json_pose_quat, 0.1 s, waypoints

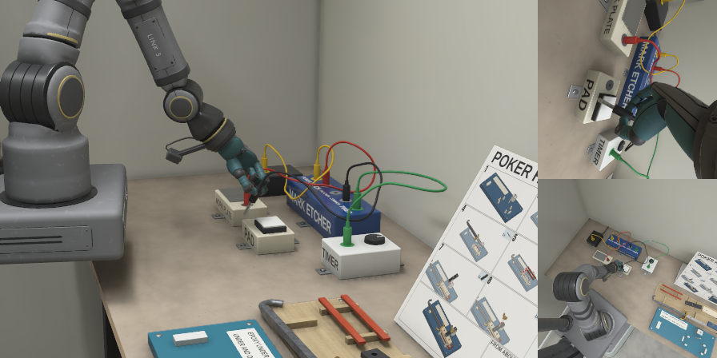R 411 129 98, 41 -56 -72, 62 75 -23, 3, tips 15 28 90, 16 48 91, 6 38 53. Base. Camera 222 -1377 558, 13 95 -27, 99 -13 1
{"arm": {"position": [0.411, 0.129, 0.098], "rotation": [0.297, 0.273, 0.888, -0.222], "gripper": 0.003, "thumb": [0.015, 0.028, 0.090], "index": [0.016, 0.048, 0.091], "middle": [0.006, 0.038, 0.053]}, "base": [0.000, 0.000, 0.000]}

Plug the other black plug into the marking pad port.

{"arm": {"position": [0.424, 0.148, 0.108], "rotation": [0.453, 0.334, 0.799, -0.211], "gripper": 0.000, "thumb": [0.017, 0.040, 0.084], "index": [0.018, 0.036, 0.084]}, "base": [0.001, -0.001, 0.001]}
